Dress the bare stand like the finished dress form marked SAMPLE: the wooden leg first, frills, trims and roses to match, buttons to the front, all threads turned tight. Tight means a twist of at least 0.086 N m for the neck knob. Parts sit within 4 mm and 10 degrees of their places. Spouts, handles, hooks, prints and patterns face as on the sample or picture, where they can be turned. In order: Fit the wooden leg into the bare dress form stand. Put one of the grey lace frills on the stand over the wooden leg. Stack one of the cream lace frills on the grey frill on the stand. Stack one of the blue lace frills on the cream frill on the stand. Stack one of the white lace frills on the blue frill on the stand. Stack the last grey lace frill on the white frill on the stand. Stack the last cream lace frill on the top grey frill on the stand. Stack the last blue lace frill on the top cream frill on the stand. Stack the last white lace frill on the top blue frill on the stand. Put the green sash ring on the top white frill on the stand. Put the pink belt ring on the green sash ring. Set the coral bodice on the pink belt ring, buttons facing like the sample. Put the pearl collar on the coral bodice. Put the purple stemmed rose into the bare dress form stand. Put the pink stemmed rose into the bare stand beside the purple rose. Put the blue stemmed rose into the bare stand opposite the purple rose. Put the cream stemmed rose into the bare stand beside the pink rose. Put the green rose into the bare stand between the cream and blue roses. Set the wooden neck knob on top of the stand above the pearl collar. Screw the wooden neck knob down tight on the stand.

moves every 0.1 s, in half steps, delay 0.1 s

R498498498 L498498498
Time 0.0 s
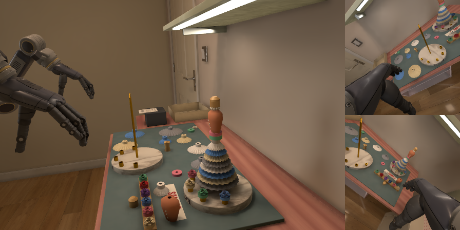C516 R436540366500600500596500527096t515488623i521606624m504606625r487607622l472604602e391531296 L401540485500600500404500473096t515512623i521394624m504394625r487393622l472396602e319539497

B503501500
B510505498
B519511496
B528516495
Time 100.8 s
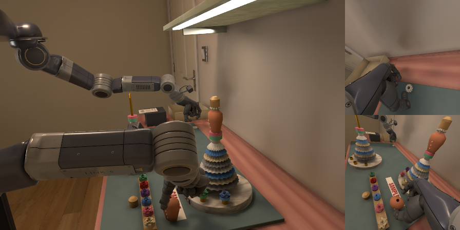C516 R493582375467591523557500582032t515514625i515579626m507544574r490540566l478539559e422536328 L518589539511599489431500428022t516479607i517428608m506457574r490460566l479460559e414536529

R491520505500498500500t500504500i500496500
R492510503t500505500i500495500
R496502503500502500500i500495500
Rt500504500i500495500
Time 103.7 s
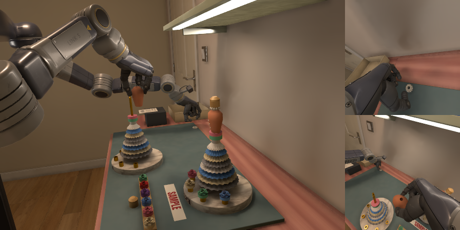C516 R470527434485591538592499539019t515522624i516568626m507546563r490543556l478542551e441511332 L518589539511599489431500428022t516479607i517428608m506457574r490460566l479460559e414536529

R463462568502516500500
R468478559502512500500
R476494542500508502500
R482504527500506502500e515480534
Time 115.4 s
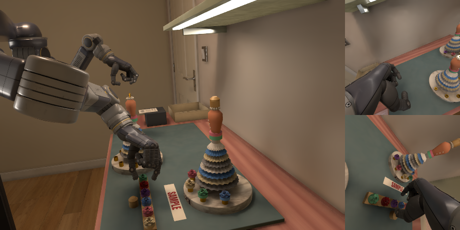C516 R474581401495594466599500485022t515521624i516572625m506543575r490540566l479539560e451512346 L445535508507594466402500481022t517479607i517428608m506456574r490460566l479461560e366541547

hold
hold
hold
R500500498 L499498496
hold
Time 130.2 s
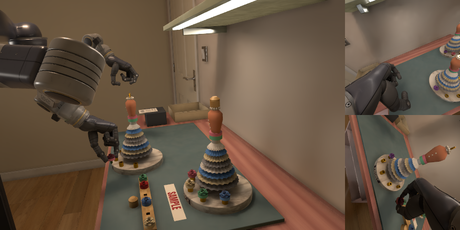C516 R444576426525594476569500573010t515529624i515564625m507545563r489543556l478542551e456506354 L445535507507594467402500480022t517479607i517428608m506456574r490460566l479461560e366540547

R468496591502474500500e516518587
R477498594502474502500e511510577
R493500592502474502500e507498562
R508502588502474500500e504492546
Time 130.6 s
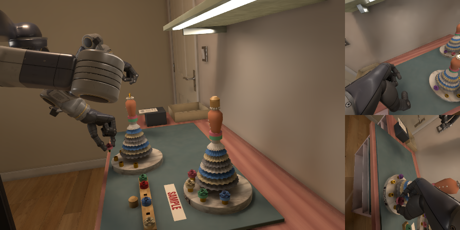C516 R438575448529594481553501585010t515529624i515564625m507545563r489543556l478542551e460511375 L445535507507594466402500480022t517479607i517428608m506456574r490460566l479461560e366540547

R518510572502478500500e502492530
R522518553502482500500
R518522530502486500500
R510522511502490500500
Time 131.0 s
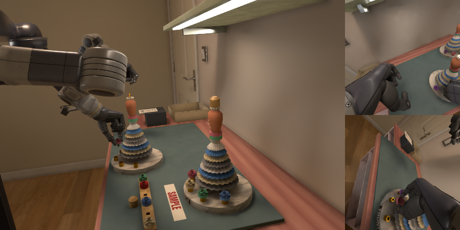C516 R442578463532594486539500592010t515529624i515564625m507545563r489543556l478542551e461510383 L445535508507594466402500480022t517479607i517428608m506456574r490460566l479461560e366540547

R504514499
hold
hold
hold
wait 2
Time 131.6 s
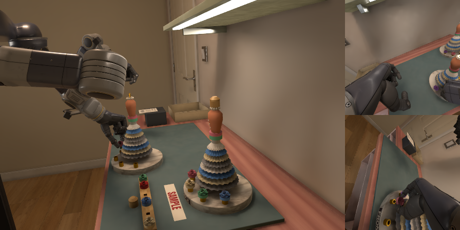C516 R443581464532594488536500593010t515529624i515564625m507545563r489543556l478542551e461511383 L445535508507594466402500481022t517479607i517428608m506456574r490460566l479461560e366540547

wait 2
R499502496
R500504498
R498506498
R498508498
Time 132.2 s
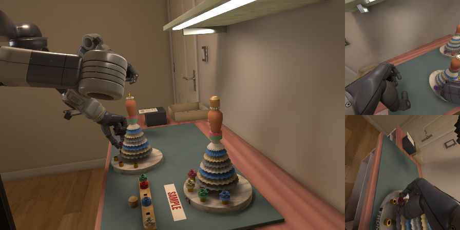C516 R443582464532594488536500593010t515529624i515564625m507545563r489543556l478542551e461511382 L445535508507594466402500481022t517479607i517428608m506456574r490460566l479461560e366540547

R498510498
R498510498
R500506498
R500502498
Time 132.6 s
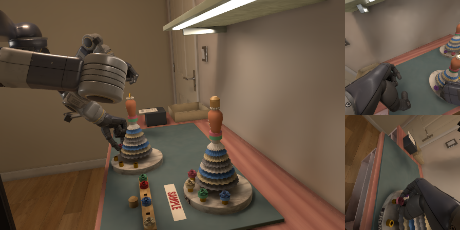C516 R443584464532594488536500593010t515529624i515564625m507545563r489543556l478542551e460513383 L445535508507594466402500481022t517479607i517428608m506456574r490460566l479461560e366540547

hold
hold
R498506498
R498512498
R500508498500498500500
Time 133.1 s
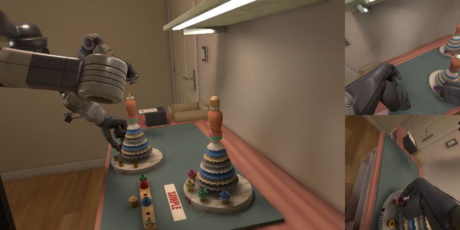C516 R443585464532594488536500593010t515529624i515564625m507545563r489543556l478542551e460514383 L445535508507594466402500481022t517479607i517428608m506456574r490460566l479461560e366540547

Rt500506499i501494498
Rt500502500i500498500
Rt500499500i500501500
R497498496500502500500t500498500i500502500
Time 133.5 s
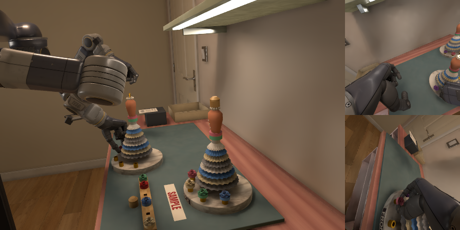C516 R443586464532594488536500593011t515528624i515564625m507545563r489543556l478542551e460514382 L445535508507594466402500481022t517479607i517428608m506456574r490460566l479461560e366540547

Rt500497500i500503500
R498500498t500496500i500504500
Rt500497500i500504500m500499503r500499502l500499501
Ri500503500m500499507r501497503l501498505
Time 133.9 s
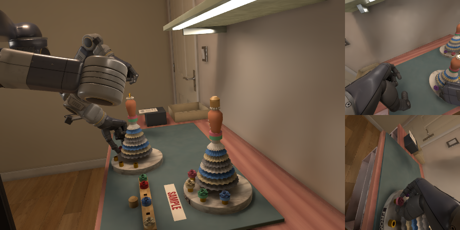C516 R443586464532594488536500593016t515525624i515567625m507545563r489543556l478542551e460514383 L445535508507594466402500481022t517479607i517428608m506456574r490460566l479461560e366540547

R498496498t500499500m500498507r500498506l500499503
R492480499m499500506r500499504l501498503e503486506
R486462502m499500505l501498503e505476509
R482452499502500502500m500500502r500500502e504476501
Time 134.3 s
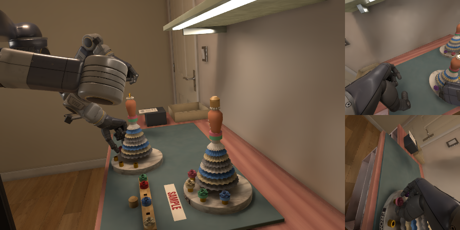C516 R443584464532594488536500593018t515524624i515570625m506543571r490540561l478540555e460513383 L445535507507594466402500481022t517479607i517428608m506456574r490460566l479461560e366540547

R480450487503502504500m500500502r500500502e503478492
R482458456505506507500r500500502l500500502e502480457
R485468434505508509500r500500502e498492428
R491480451505504505500r500500502e491524433
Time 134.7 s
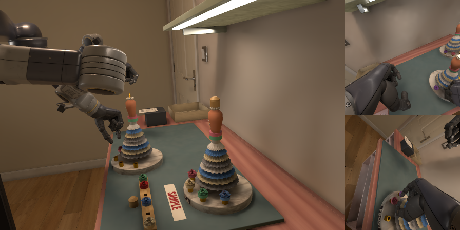C516 R439574460529595489538499592019t515523624i515571626m506543574r490540564l479538558e461508380 L445535508507594466402500481022t517479607i517428608m506456574r490460566l479461560e366540547

Rl501501501e484560458
R500500498e476576475
Re473578478
Re467576482
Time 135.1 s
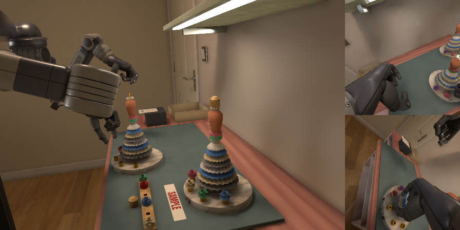C516 R438572454526596491540498592019t515523624i515571626m506543574r490540566l479539559e458519369 L445535507507594466402500481022t517479607i517428608m506456574r490460566l479461560e366540547

Re464576485
Re458572490
Re454570492
Re451568495
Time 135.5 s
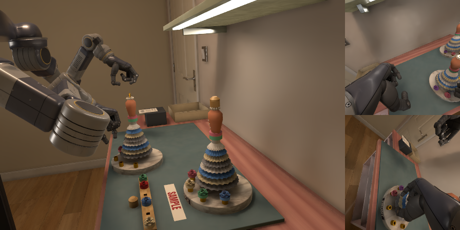C516 R438572454526596491540498592019t515523624i515571626m506543574r490540566l479539560e449536365 L445535507507594466402500480022t517479607i517428608m506456574r490460566l479461560e366540547

Re447566499
Re444562504
R503498477501502504500t500497500i500502500e443546480
R511494436505506509500e443520425
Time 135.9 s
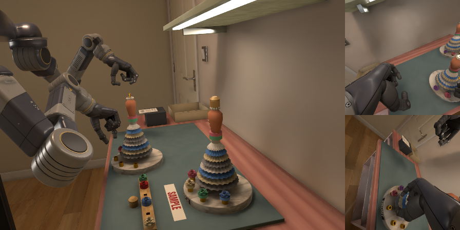C516 R438572454526596491540498592019t515523624i515571626m506543574r490540566l479539560e438550365 L445535507507594466402500481022t517479607i517428608m506456574r490460566l479461560e366540547

R521494406510510513500t500498500e439494385
R532498399510510515500
R544502399510512517500
R555504403511512519500
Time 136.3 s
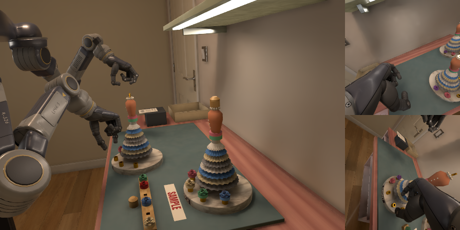C516 R442571437517598495545497589022t515521624i515573626m506543574r490540566l479539560e424551344 L445535507507594466402500481022t517479607i517428608m506456574r490460566l479461560e366541547

R562506408511512519500
R568506412511514519500
R569508414513514518500
R569508416513514520500
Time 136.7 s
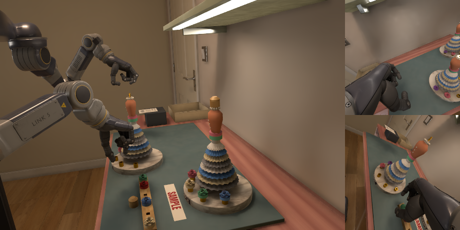C516 R455573417503600503554496584022t515521624i515573626m506543574r490540566l479539560e408542325 L445535507507594466402500480022t517479607i517428608m506456574r490460566l479461560e366541547

R567508414513516520500
R565510414513516520500
R559512415513516520500
R551516418513514520500
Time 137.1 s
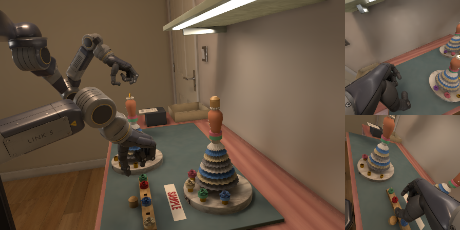C516 R470575398488598513564497577022t515521624i515573626m506543574r490540566l479539560e402538321 L445535507507594466402500481022t517479607i517428608m506456574r490460566l479461560e366540547

R537522432512512516500
R518528459508510513500e503504504
R505526481505506507500e500502502
Re500502502
